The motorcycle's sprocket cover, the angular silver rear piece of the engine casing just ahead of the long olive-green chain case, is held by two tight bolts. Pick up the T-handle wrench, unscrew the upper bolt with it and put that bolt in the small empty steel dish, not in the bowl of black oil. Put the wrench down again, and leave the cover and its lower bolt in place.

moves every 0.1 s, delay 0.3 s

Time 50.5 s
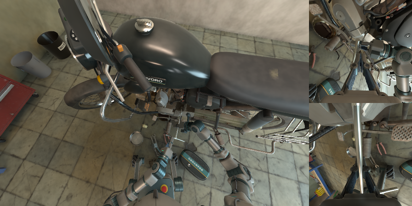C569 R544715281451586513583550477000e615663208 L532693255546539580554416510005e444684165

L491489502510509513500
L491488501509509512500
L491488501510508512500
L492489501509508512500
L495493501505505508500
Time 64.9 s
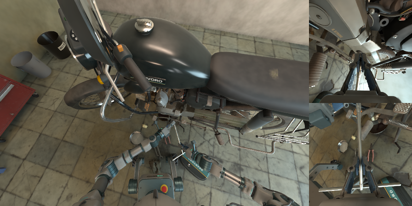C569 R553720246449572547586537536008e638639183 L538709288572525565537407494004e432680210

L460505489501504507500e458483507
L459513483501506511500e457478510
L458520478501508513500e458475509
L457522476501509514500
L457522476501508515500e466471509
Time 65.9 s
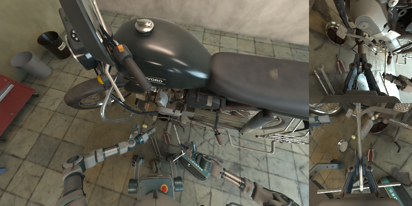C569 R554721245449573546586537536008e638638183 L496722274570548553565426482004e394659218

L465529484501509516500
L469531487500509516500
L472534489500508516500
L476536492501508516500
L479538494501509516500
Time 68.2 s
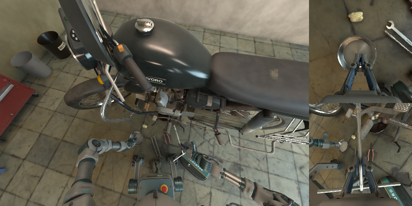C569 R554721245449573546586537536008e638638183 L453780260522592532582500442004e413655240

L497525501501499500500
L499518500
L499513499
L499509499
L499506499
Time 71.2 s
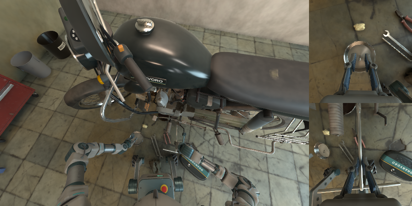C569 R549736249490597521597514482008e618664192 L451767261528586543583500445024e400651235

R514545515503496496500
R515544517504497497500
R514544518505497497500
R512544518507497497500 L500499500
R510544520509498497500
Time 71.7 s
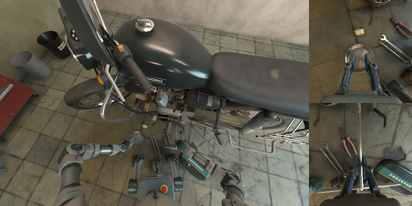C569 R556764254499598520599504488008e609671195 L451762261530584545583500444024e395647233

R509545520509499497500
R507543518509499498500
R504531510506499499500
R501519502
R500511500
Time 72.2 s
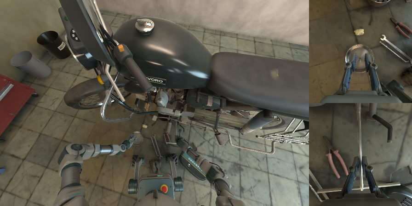C569 R562791265503594533600500493008e593679202 L451762262530584545583500444024e395647233

R500507499
R500504499
R499503499
hold
hold
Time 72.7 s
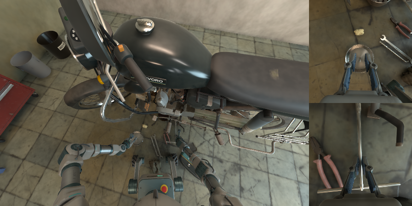C569 R563801267503593537600500494008e578681208 L451762262530584545583500444024e395647233

hold
R500498499
hold
R500499500
R500499500500500500527
hold
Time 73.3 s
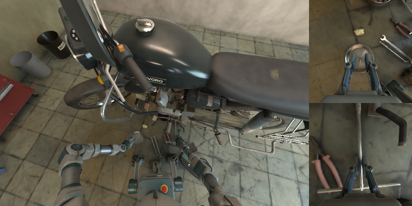C569 R563802267503593536600499493008e576682210 L451762262530584545583500444024e395647233

hold
hold
R500497498
R500488495
R500477492
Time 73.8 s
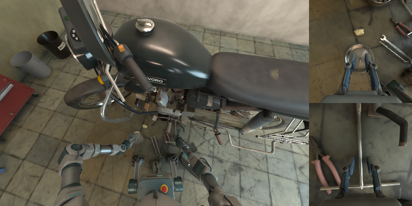C569 R562802267503593536600500494036e575682210 L451762262530584545583500444024e395647233

R499471489
R499469489
R499464490e530492479
R499457491
R500453492
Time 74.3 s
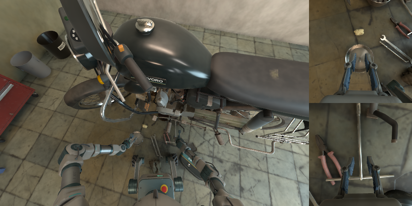C569 R562794264503593536600499493036e587681202 L451762262531584545583500444024e395648233

R500452492
R499452492
R499455492
R500472495
R500490499
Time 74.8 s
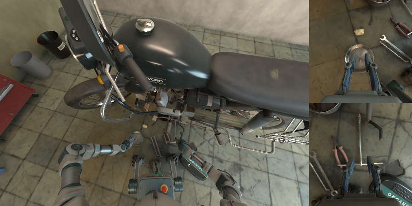C569 R562771259503593536600499494036e605674192 L451762262531584545583500444024e395648233

hold
hold
hold
hold
R500499500
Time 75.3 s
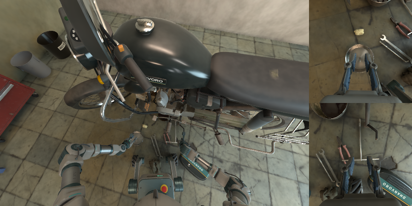C569 R562759257503593536600499494036e612670190 L451762262530584545583500444024e395648233

hold
R500499500
hold
R500499500
hold
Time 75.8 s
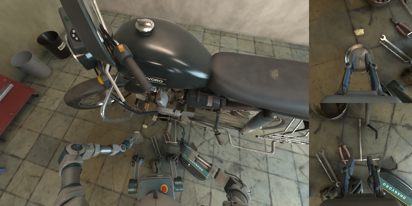C569 R562759257503593536600499494036e612670191 L451762262530584545583500444024e395648233

hold
hold
hold
hold
hold
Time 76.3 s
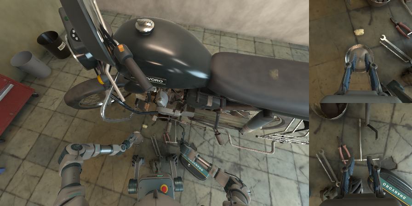C569 R562759257503593536600499494036e612670191 L451762262530584545583500444024e395648233

done
